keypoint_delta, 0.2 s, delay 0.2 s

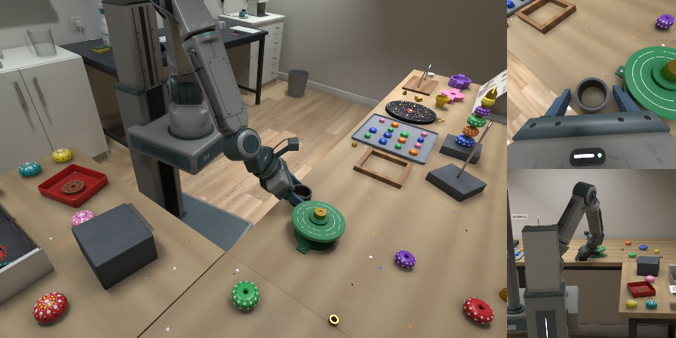R 153 506 569, 72 69 7, 10 -1 -99, 79. Camera 525, 3 60 80, 100 -6 0

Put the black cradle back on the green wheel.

R500500500504499465497500534
